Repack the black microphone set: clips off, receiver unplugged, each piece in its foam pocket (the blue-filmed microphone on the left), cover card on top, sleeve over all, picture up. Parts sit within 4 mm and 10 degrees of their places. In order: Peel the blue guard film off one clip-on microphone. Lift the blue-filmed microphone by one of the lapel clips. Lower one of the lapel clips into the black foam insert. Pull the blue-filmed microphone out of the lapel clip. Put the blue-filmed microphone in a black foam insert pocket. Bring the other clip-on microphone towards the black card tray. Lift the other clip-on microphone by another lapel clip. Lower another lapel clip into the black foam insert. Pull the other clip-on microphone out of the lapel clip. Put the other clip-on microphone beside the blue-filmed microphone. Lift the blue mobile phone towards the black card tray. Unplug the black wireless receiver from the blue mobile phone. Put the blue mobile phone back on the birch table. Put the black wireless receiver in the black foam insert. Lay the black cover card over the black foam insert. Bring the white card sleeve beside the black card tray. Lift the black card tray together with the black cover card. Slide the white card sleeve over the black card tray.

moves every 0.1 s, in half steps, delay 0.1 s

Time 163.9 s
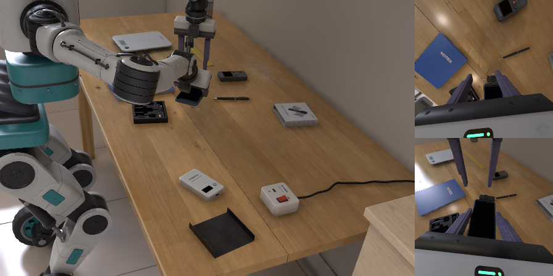C533 R498678594511565575598504482072e471612474 L499672617500600501599500488069e436585654

R496502504501498499500
hold
hold
L501514499500502500500
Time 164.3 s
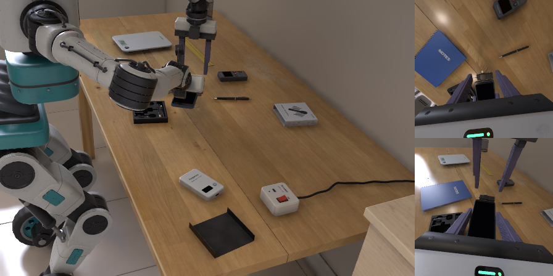C533 R495679595510560579599500488072e470614473 L499672616500600500599500488069e436585653

L501530499
L501532499
L503526500
L500518500
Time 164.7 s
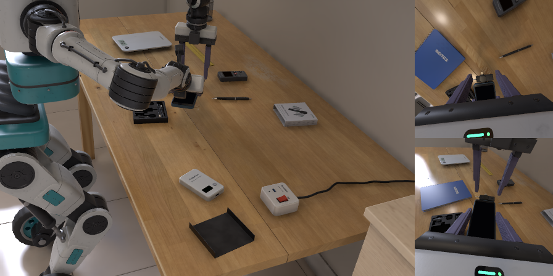C533 R495679595510560579599500488072e470614473 L500678616500600500599500487069e438589652

L500512500
L500506500
L500502500
L500500500500500500460
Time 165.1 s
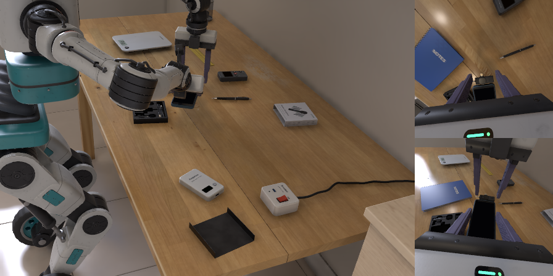C533 R495679595510560579599500488072e470614473 L500680616500600500599500487069e438590652

L500500500500500500460
L500500500500500500460
L500500500500500500460
L500500500500500500490
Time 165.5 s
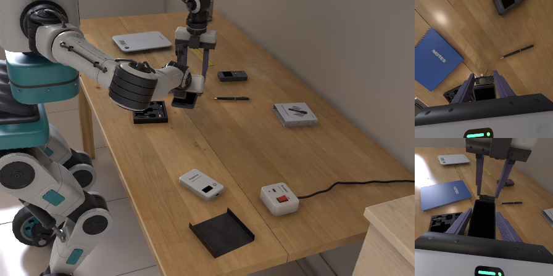C533 R495679595510560579599500488072e470614473 L500680616500600500599500487055e438590652

L500500500500500500490
L500500500500500500490
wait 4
R499498496 L500500506
R497498492 L501500510
R497500486500498500500 L503500517
R497500480 L504502524
R497502477 L504502530
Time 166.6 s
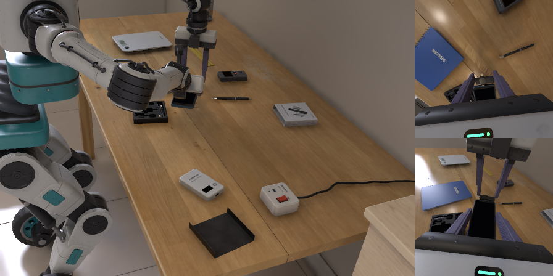C533 R495679593509560580599500489072e468614471 L500680617500600499599500487055e438590654

R497498483 L502498516
hold
L500500503
hold
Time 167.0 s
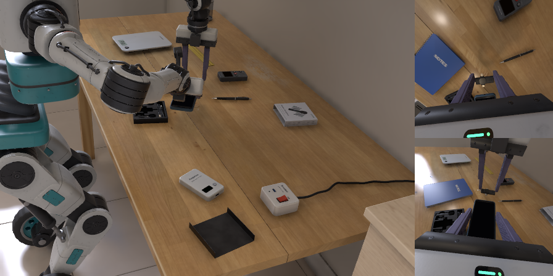C533 R495679590509560579599500489072e467614469 L500680621500600500599500487055e437590655

R500500500
R503500497500504500500
R521502490500518500500
R539502483500530500500
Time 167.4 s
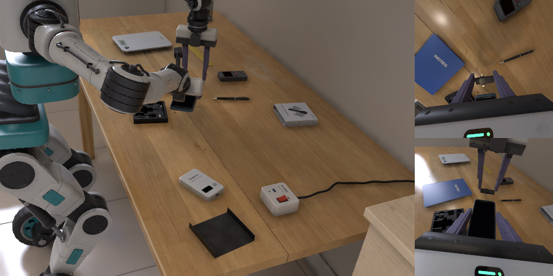C533 R497680589514560578598500482072e466613469 L500680621500600500599500487055e437590655

R545502480500536500500e484522487
R548502477500540500500
R554502474500544500500
R569502467500556500500
